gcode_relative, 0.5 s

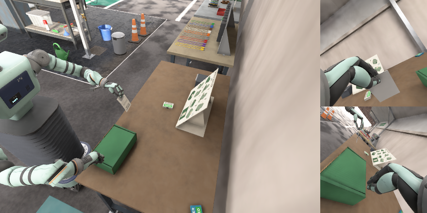R 654 -233 946, 17 26 -95, 53 79 31, 0, tips 12 34 104, 18 42 105, 4 41 105. L 611 171 990, 61 -32 -72, -78 -10 -62, 0, tips 13 -33 104, 18 -43 105, 4 -45 105. Base. Camera 975 -529 1695, -10 69 -72, 98 19 4

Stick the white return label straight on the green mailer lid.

T1 G91 G1 X-0.2 Y-0.3 Z0.1
T2 G91 G1 X8.7 Y-121.7 Z-0.6 A-2.1 B0.3 C-4.1 S0.0
